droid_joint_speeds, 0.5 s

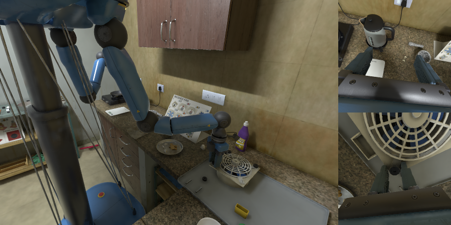R joints 55 14 88 0 -102 155, 334 -576 821, 0 0 -100, -49 -87 0, 30. L joints 28 10 134 27 -104 158, 513 338 1087, 70 -12 -71, -16 -99 0, 94. Torso joints 696. Base. Camera -283 -775 1326, 73 57 -39, 63 -78 3

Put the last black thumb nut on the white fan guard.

[0.00, 0.00, 0.14, 0.00, -0.13, -0.25, 0.73, 0.00, 0.00, 0.00, 0.00, 0.00, 0.00, 0.00, 0.000, 0.000, 0.000, 0.000]
